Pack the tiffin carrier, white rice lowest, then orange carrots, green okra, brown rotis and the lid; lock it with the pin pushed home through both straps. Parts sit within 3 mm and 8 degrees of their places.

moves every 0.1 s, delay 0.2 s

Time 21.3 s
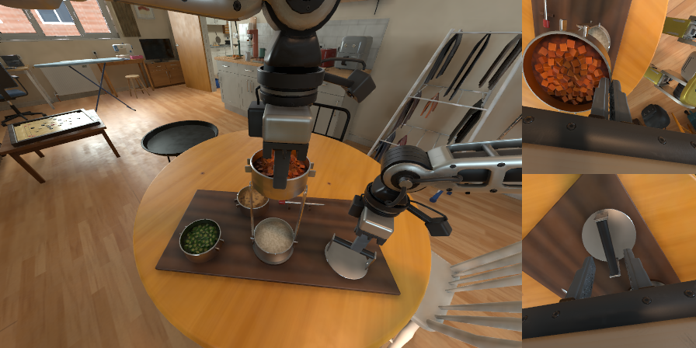C539 R557594303500600500449500414041e612510266 L506544299499600500490500400004e435482292

hold
hold
L499505501502500499500
L499511501503499499500
L499515501
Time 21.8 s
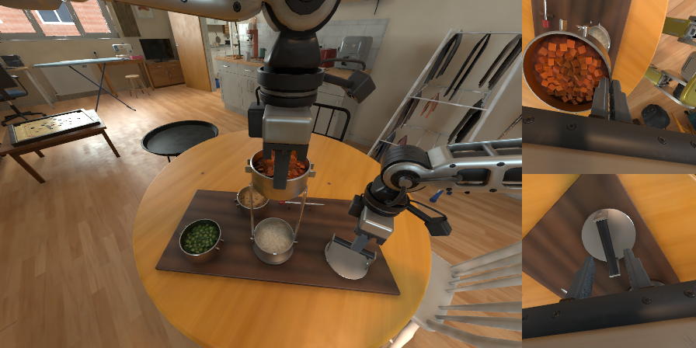C539 R557594303500600500449500414041e612510266 L506544299500600500490500401004e435482292

L500518500
L500519500
L500520500e503505504
L500525500e504506505
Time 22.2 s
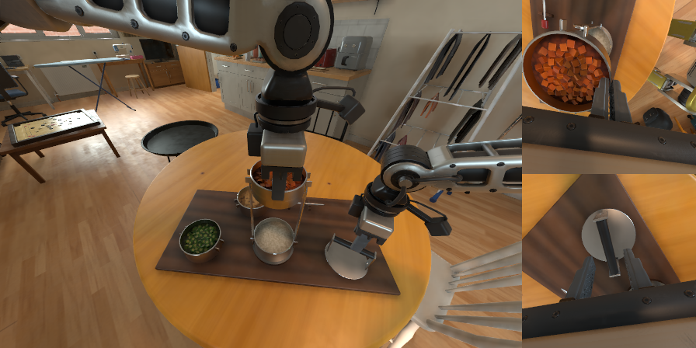C539 R557594303500600500449500414041e612510266 L506553300500600502491502400004e435485295

L500532500e505510508
L500538500e507513509
L500542500e509515510
L500543500e510517510
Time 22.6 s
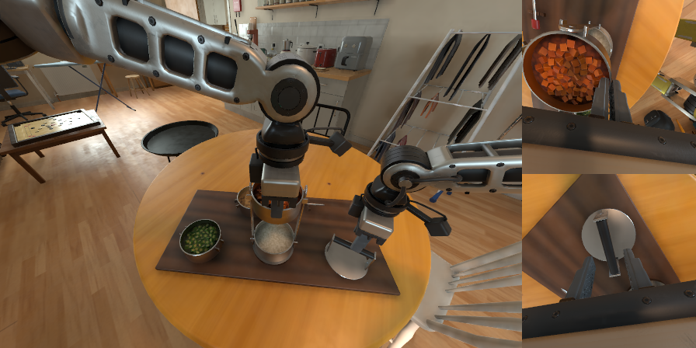C539 R557594303500600500449500414041e612510266 L506568300500600502491502400004e437490298

L500541500e510517509
L500537500e510516508
L500531500e509514507
L500521500e507509504
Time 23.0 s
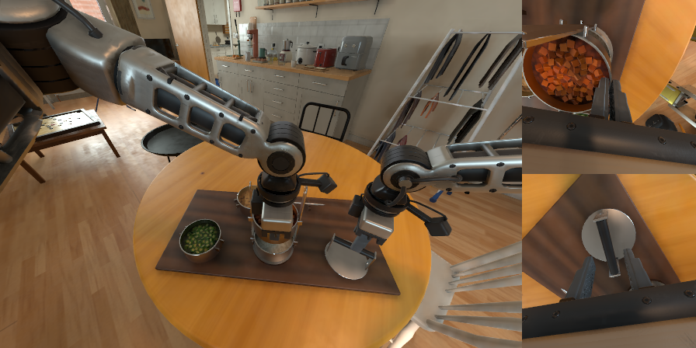C539 R557594303500600500449500414041e612510266 L506584300500600502491502400004e441496302

L500511500e504505502
L500504500e501502501
hold
hold
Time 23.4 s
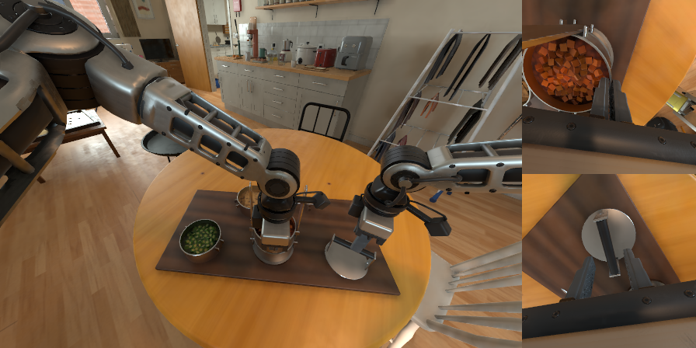C539 R557594303500600500449500414041e612510266 L506593300500600502491502400004e444502304

L500499500500500500520
hold
hold
hold
L500498500
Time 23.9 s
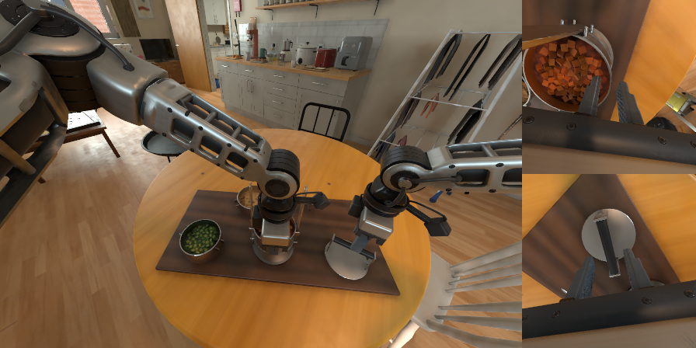C539 R557594303500600500449500414041e612510266 L506593300500600502491502400024e444502304

L499488499500501500500
L497477496500502500500
L486474484500503500500e483481490
L474477473499505500500e473480488
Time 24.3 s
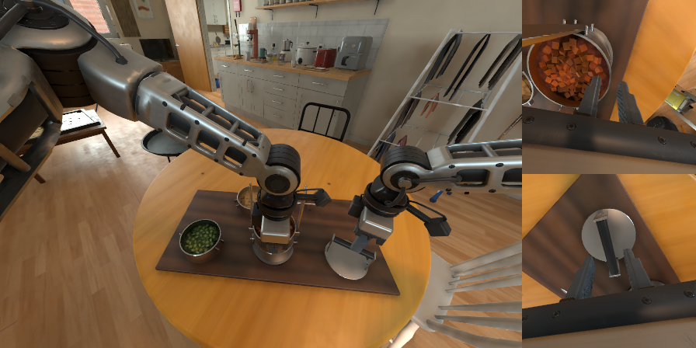C539 R557594303500600500449500414041e612510266 L506589299500600502490502401024e443501304

L461486480499506500500e462488488
L451497492500506501500e452497488
L448505502499506501500e447506487
L449509509499506500500e447511484
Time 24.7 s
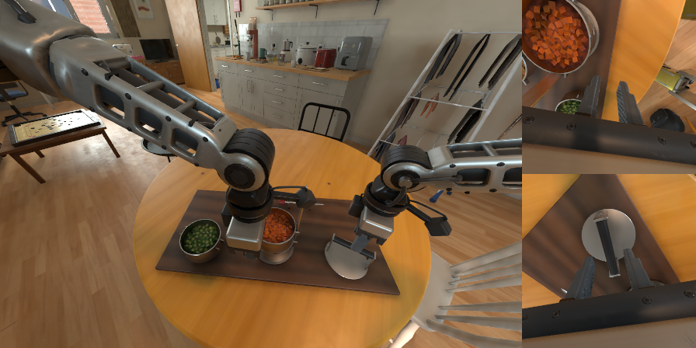C539 R557594303500600500449500414041e612510266 L492581291501600502482502402024e431493299

L449513512500506500500e448517481
L450516513500505501500e447530480
L453520514500505501500e449544479
L456524514500505501500e457545477
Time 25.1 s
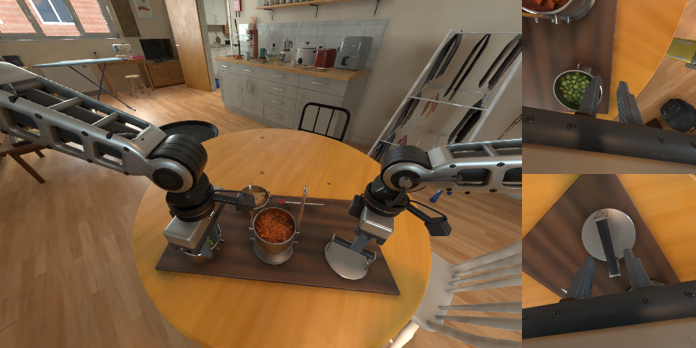C539 R557594303500600500449500414041e612510266 L467586296501600501473501404024e401502289

L469525510500505501500e475531484
L483523505500504501500e489520493
L493514502e496512498
L498504501
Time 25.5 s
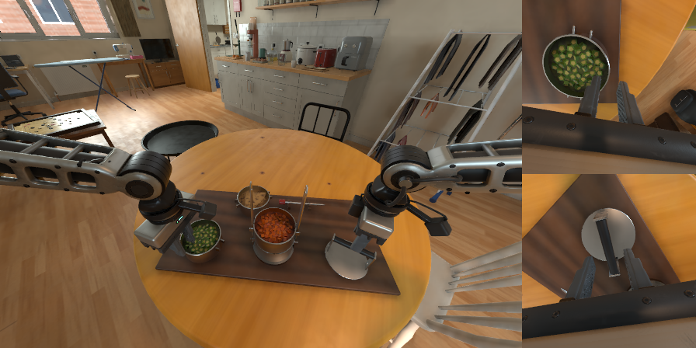C539 R557594303500600500449500414041e612510266 L454596300501600500466500406024e389515282

hold
hold
L501509501
L501517501
L500519500e503511505
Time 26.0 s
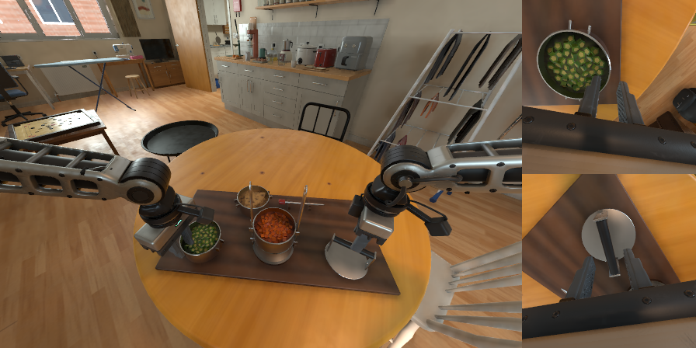C539 R557594303500600500449500414041e612510266 L453598300500600500465500406024e388518282

L500517500e500516502
L500510500
hold
L500500500
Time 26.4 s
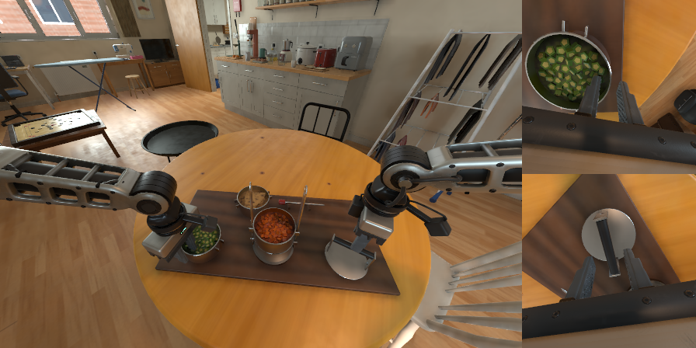C539 R557594303500600500449500414041e612510266 L453606300500600500465500406024e389523284

L500500500500500500476
hold
hold
hold
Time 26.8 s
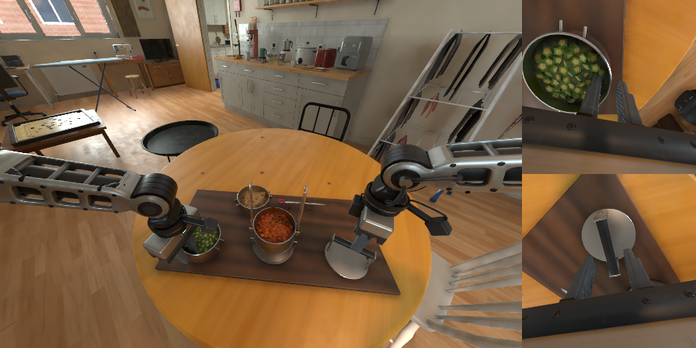C539 R557593303500600500449500414041e612510266 L453606300500600500465500406004e388523284

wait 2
L501488500
L501474500500499500500
L505461500500497500500
L509451499500497500500
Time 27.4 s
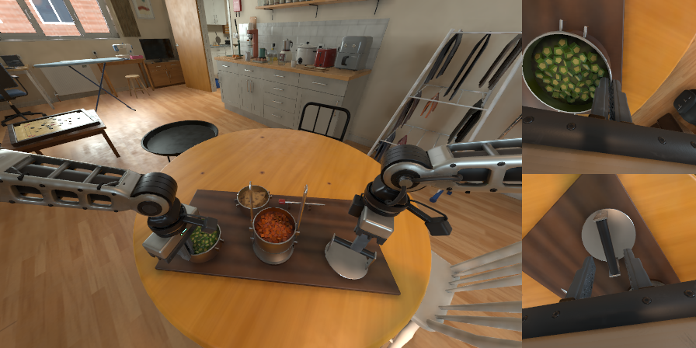C539 R557593303500600500449500414041e612510266 L453603300500600500465500406004e388521283

L511448499501497500500e503477498
L512448498501497500500e505475499
L513449498500497500500e508476501
L515450499500497500500e510476502
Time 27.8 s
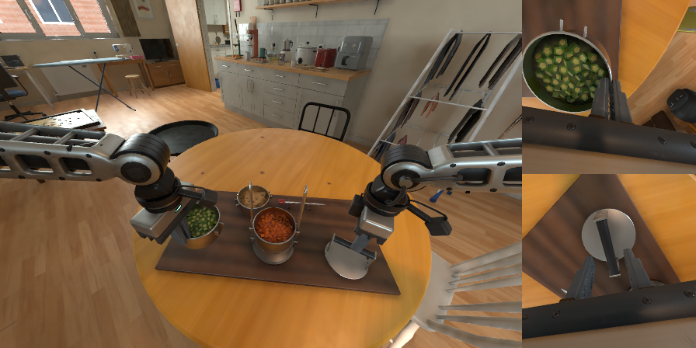C539 R557593303500600500449500414041e612510266 L456585300500600500470500405004e388515282

L517450500501497500500e513475503
L518450500501496499500e515476503
L521452501500496499500e518474504
L524455502500496500500e524473506
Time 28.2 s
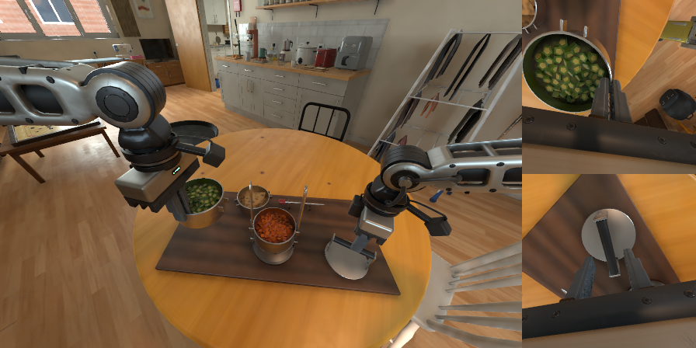C539 R557594303500600500449500414041e612510266 L463562299499600500474500403004e393504283

L532461502500496500500e531474509
L540469501501496500500e537475511
L547481501501496500500e543479513
L550493500501496499500e546484513
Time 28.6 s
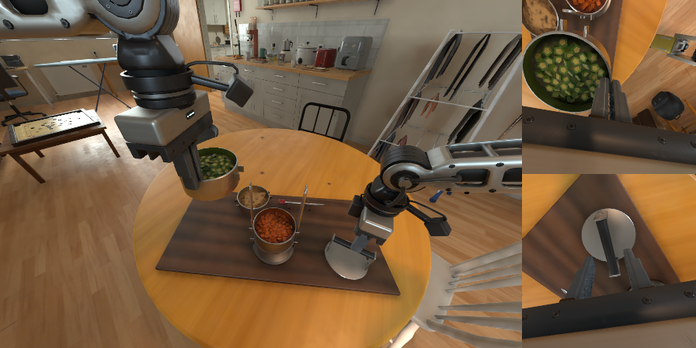C539 R557594303500600500449500414041e612510266 L476541300499600499481499402004e408489287

L551502500500496499500e547490513
L548508500500497499500e545494511
L535514500501497499500
L521516500501497500500
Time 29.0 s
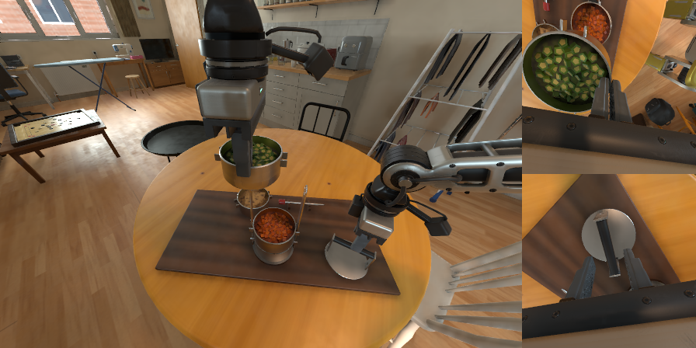C539 R557594303500600500449500414041e612510266 L498539300499600499487499401004e429484293

L509510501
hold
R500500500 L499500500501500499500
hold
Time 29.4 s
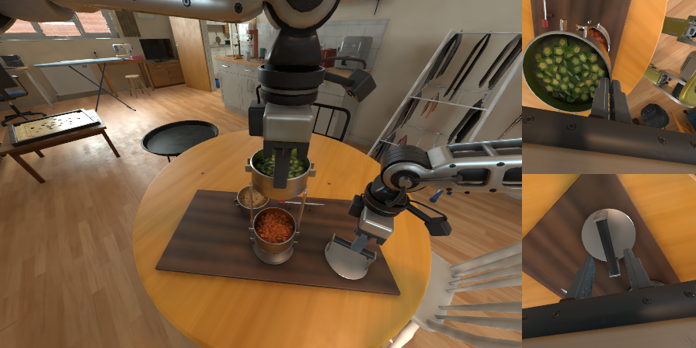C539 R557594303500600500449500414041e612510266 L507544299499600499490499400004e435485294

L500499500
L500500500501500500500
L500504500502500500500
L500510500502499500500
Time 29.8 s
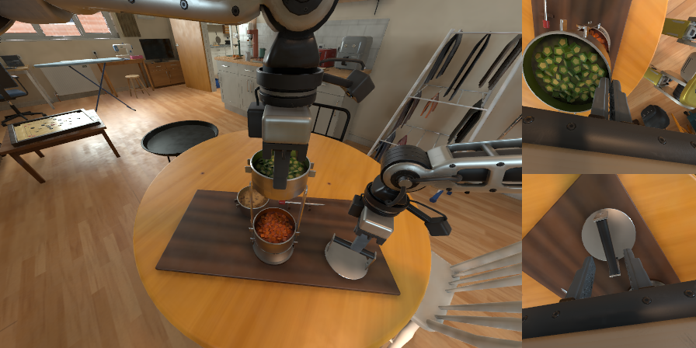C539 R557594303500600500449500414041e612510266 L507544300500600499490499400004e435485294

L500515500
L500517500501500500500
L500518500
L500519500e503504503
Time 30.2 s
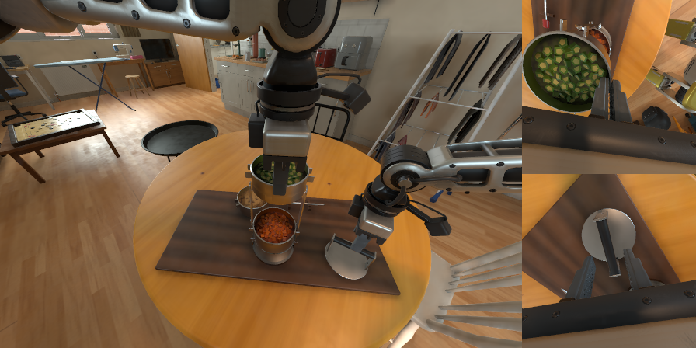C539 R557594303500600500449500414041e612510266 L507548299500600501491501400004e435486295

L500524500e504506504
L500529500e504509506
L500535500e506513508
L500539500e507515509
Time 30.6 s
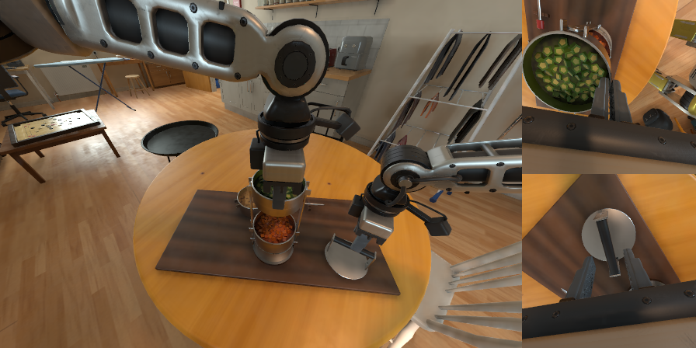C539 R557594303500600500449500414041e612510266 L507558300500600502491502400004e436489297

L500536500e507515508
L500529500e507511506
L500519500
L500511500
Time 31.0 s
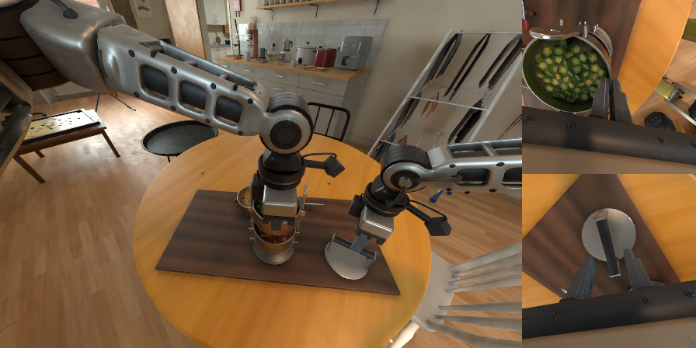C539 R557594303500600500449500414041e612510266 L507576300500600501491501400004e439497302

hold
L500500500
hold
hold
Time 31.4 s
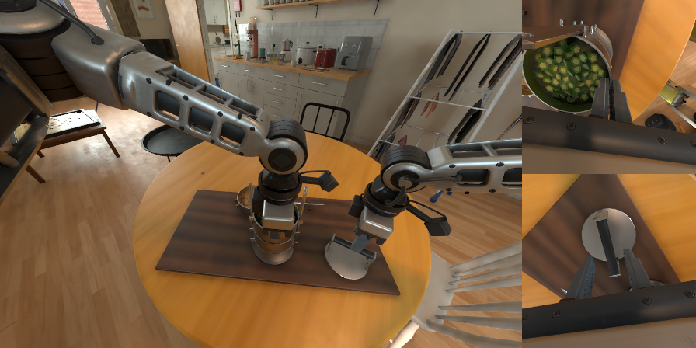C539 R557594303500600500449500414041e612510266 L507581300500600501491501400004e440499303

L500500500500500500520
hold
hold
hold
L500493500
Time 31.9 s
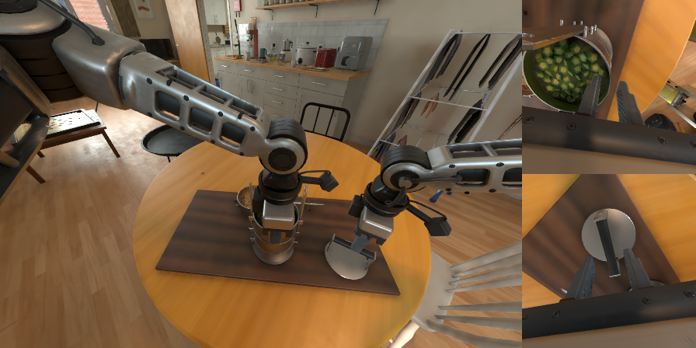C539 R557594303500600500449500414041e612510266 L507581300500600501491501400024e440499303

L500481501500498500500
L498476512500496500500
L495478531500493500500
L493485545499492500500e492502500
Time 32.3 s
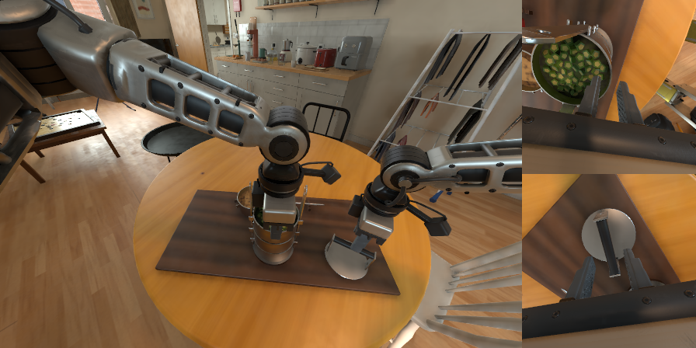C539 R557594303500600500449500414041e612510266 L506574302500600502494502400024e438496302

L492494551499492500500e497506502
L491502552500492501500
L489507551500492500500
L487514549500492500500
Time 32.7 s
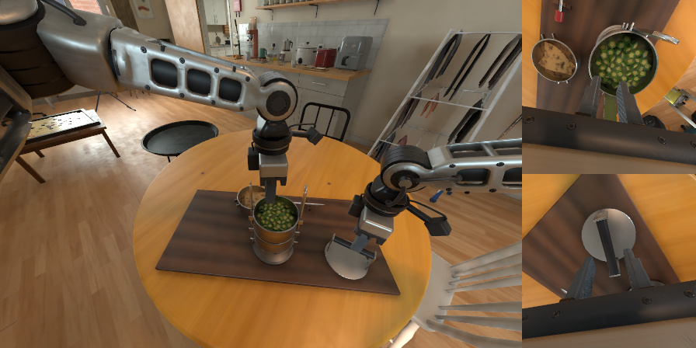C539 R557594303500600500449500414041e612510266 L503570320500600500505500400024e436497302

L485520547501491500500e505519508
L485525544501491500500e506519507
L483528542501492500500e507522507
L483531540500493500500e509527507
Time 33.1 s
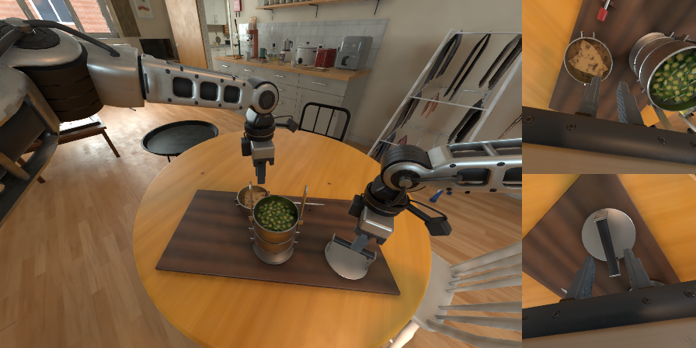C539 R557594303500600500449500414041e612510266 L497577342500600500518500402024e437506305

L483534537500493500500e511528506
L486533529501493500500
L492529518501494500500
L497520508501496500500
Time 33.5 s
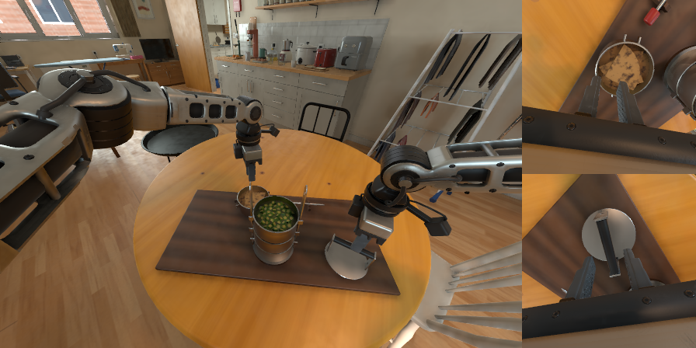C539 R557594303500600500449500414041e612510266 L489593360500600499530499405024e442520308

L500509503
hold
hold
L500508500
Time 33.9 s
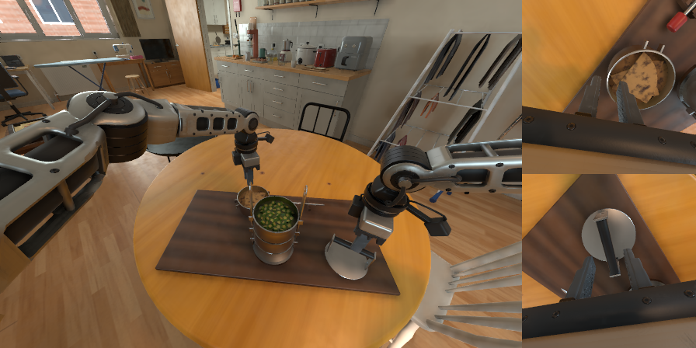C539 R557594303500600500449500414041e612510266 L488598362500600500534500406024e443524309

L500517500
L501520499
L500517500
L500510500
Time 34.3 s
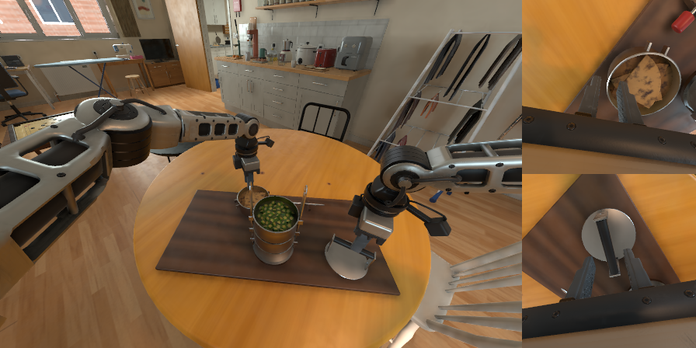C539 R557594303500600500449500414041e612510266 L488603362500600500534500406024e444526309

hold
hold
L500499500500500500476
hold
L500500500
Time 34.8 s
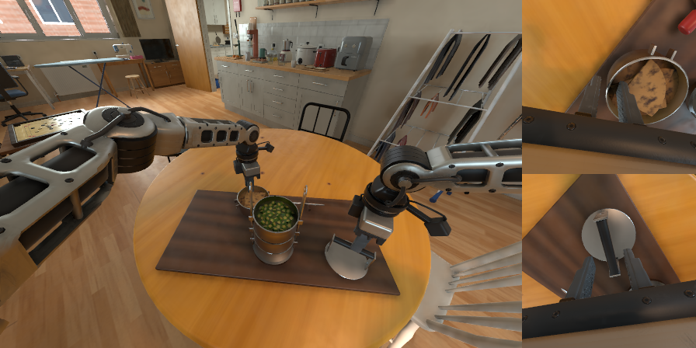C539 R557594303500600500449500414041e612510266 L488606362500600500534500406024e445529309

hold
hold
hold
hold
hold
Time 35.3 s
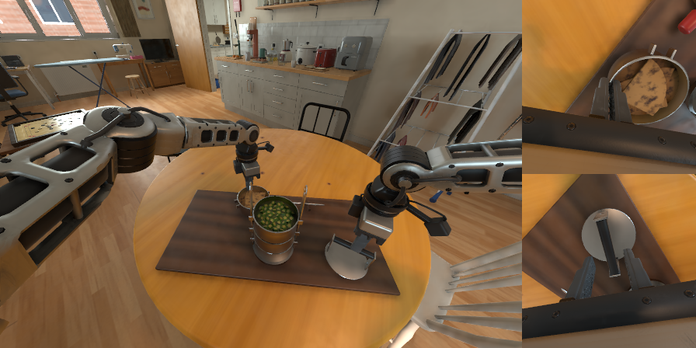C539 R557594303500600500449500414041e612510266 L488606362500600500533500406004e445529309

L500488500500501500500
L500475500e497483500
L501460499500503500500e496475499
L503451497499506500500e495474497
L505447495499507500500e496473496
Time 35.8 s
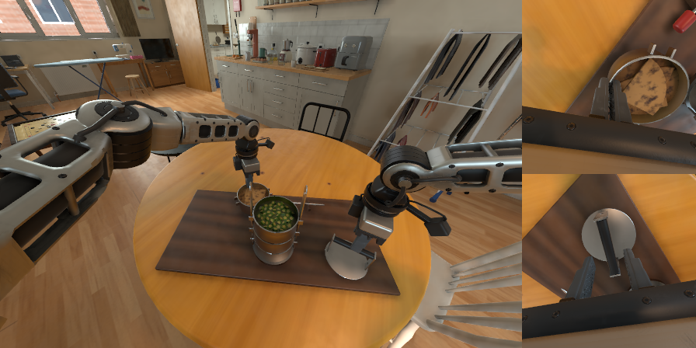C539 R557594303500600500449500414041e612510266 L488601362500600500533501405004e444525309

L507448492500508500500e498472496
L510450490500508500500e500473494
L512451488499507500500e504476494
L515452485499506500500e505477493
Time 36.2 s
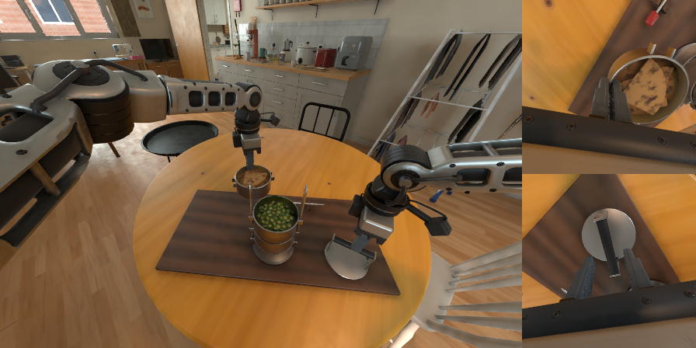C539 R557594303500600500449500414041e612510266 L491576359499600501521501402004e442510307

L516453483500506500500e506477492
L517455481500506500500e507477491
L517457479499507500500e507479490
L517461472499508500500e504479490
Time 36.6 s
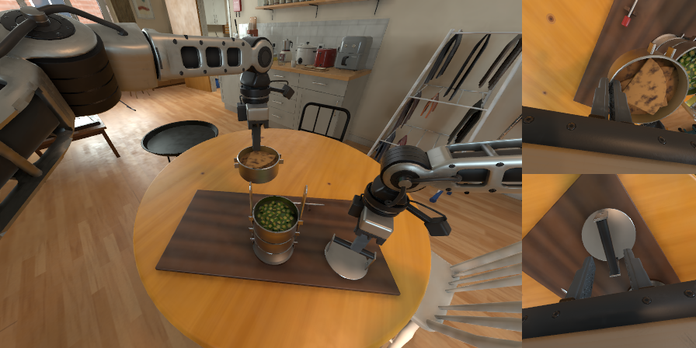C539 R557594303500600500449500414041e612510266 L496558353499600501512501401004e444502304

L516469465499509500500e499480490
L515483459500508500500e494484491
L515497457500507500500e492490494
L511508466499506500500e494496498
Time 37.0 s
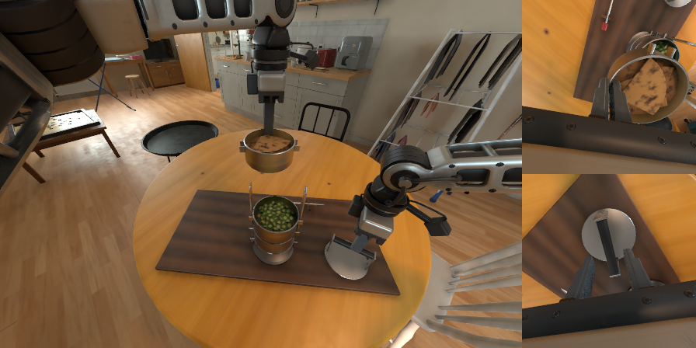C539 R557594303500600500449500414041e612510266 L504541341499600500500500400004e445493300

L507512479499504499500e497500500
L503509491
L501503498499501500500
hold
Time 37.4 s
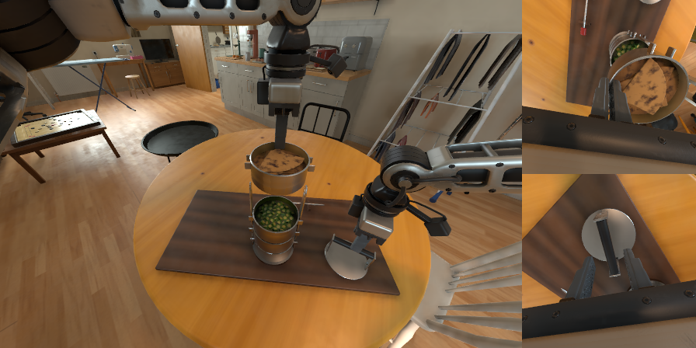C539 R557594303500600500449500414041e612510266 L509543327500600501491501400004e442490298

hold
R500507500 L500504500498501500500
R500513500 L500510499497501501500
R500517500e502513503 L500515500498501501500
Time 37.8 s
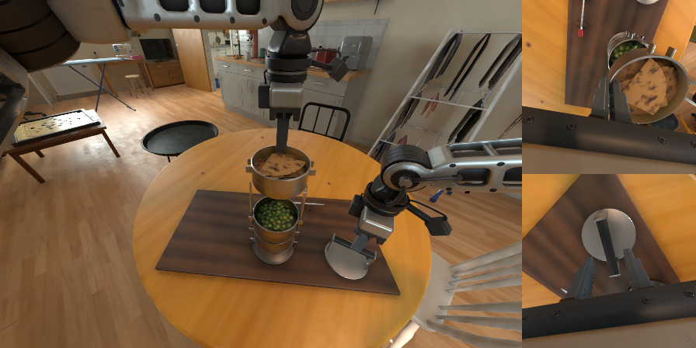C539 R557593303500600500449500414041e612510266 L509544326500600500490500400004e442490298

R500518500e501518504 L500517500
R500516500e501514503 L499518500
R500513500 L499518500
R500507500 L500521500
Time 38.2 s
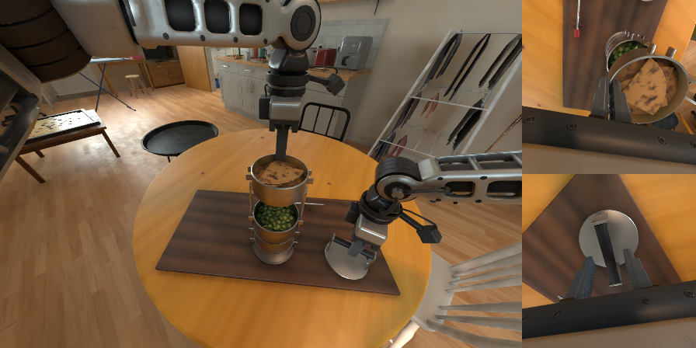C539 R557600303500600500449500414041e612516268 L509550326499600498489498401004e443493300

R500503499500500500460 L500524499
R500500500 L500526499
L500525500e501509504
L500519500e502506502
